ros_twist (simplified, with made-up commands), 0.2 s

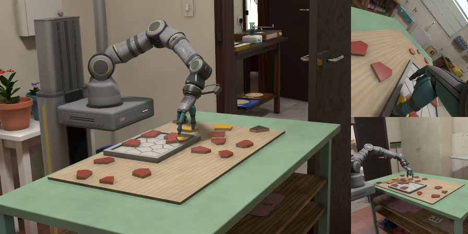R 527 -152 72, -1 -2 -100, -10 -99 3, 46, tips 12 -1 105, 13 79 105, 5 37 61. Base. Camera 1456 -1722 552, -51 83 -23, 86 52 -4

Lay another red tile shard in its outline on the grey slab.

twist: {linear: {x: 0.166, y: -0.079, z: -0.078}, angular: {x: 0.00, y: -0.01, z: 0.00}}
gripper: {position: 0.046}
thumb: {thumb_x: 0.000, thumb_y: 0.000, thumb_z: 0.000}
index: {index_x: 0.000, index_y: 0.000, index_z: 0.000}
middle: {middle_x: 0.000, middle_y: 0.001, middle_z: 0.005}
cmd_vel: {linear: {x: 0.000, y: 0.000}, angular: {z: 0.00}}
